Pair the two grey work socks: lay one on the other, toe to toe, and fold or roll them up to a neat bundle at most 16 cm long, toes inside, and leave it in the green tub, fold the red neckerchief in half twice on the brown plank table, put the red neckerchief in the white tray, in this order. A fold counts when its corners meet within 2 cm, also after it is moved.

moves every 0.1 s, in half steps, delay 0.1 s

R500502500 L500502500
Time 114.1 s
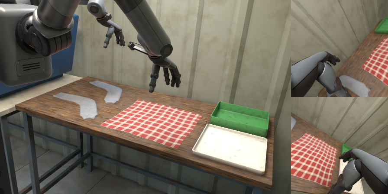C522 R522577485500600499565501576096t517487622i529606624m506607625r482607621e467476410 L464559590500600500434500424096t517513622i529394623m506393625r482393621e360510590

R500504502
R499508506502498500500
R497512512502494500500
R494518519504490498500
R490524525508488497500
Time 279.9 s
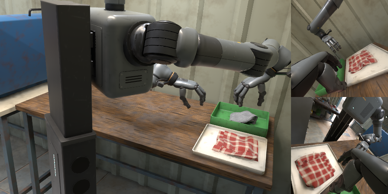C522 R618596502502600500400502493070t517504624i527589625m506590625r484590621e586537442 L563605518542590492411543517043t516483624i526424625m506424625r485424621e446571574

R500490500 L486482499e495482511
hold
hold
hold
hold
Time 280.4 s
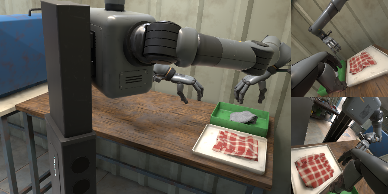C522 R618593502501600500400502493070t517504624i527589625m506590625r484590621e586536441 L561601518542591492411542517043t516483624i526424625m506424625r485424621e444567576

L500502500500498500500
hold
hold
L498502500
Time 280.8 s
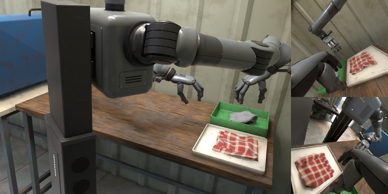C522 R618593502501600500400501493070t517504624i527589625m506590625r484590621e586536441 L561601518542591493411542517043t516483624i526424625m506424625r485424621e444567576

hold
hold
hold
hold
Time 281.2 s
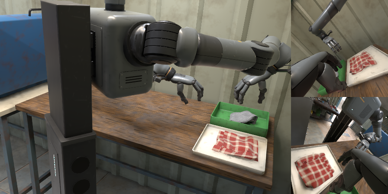C522 R618594502501600500400501493070t517504624i527589625m506590625r484590621e586536441 L561601518542591493411542517043t516483624i526424625m506424625r485424621e444567576

hold
hold
hold
hold
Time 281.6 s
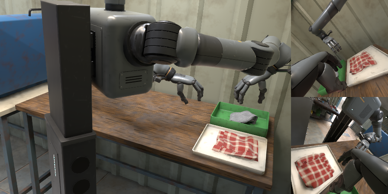C522 R618594502501600500400501493070t517504624i527589625m506590625r484590621e586536441 L561601518542591493411542517043t516483624i526424625m506424625r485424621e444567576

done
